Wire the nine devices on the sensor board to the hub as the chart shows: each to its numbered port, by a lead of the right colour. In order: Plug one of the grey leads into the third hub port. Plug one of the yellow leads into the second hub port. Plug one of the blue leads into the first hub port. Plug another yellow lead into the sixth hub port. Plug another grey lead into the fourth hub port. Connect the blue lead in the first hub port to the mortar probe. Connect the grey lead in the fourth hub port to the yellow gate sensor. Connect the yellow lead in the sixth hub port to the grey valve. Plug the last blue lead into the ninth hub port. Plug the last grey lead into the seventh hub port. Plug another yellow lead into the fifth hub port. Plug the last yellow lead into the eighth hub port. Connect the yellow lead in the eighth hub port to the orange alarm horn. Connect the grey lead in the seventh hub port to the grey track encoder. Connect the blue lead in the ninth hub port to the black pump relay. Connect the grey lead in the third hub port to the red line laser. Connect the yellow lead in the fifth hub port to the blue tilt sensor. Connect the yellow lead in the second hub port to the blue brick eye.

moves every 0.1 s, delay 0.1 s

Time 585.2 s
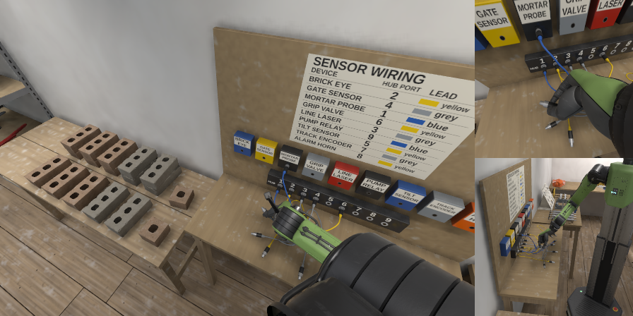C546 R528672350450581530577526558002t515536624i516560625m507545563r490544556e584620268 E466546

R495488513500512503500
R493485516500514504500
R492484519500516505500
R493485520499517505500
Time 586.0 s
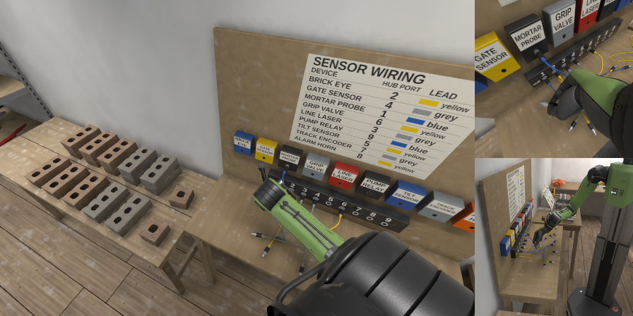C546 R523661365457576548590537521002t515536624i516561625m507545563r490544556e569626281 E466546

R495486521499517505500
R495487521499516505500
R495487519499516505500
R496487518499517505500
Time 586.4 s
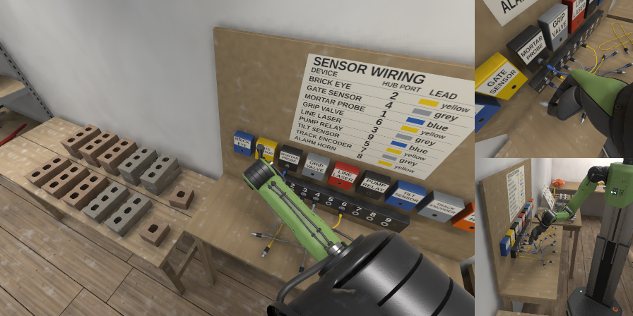C546 R521654375466574558589545495002t515536624i516561625m507545563r490544556e556626294 E466546

R496489516499516505500
R496490513499515505500
R498494511499513504500
R500498510498510502500
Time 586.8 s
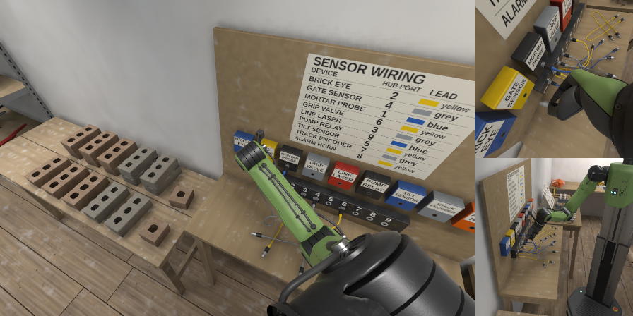C546 R519649382474572564581552474002t515536624i516561625m507545563r490544556e548624301 E466546

R503502511
R505504513500502499500
R504504508t504515495i502484494
hold
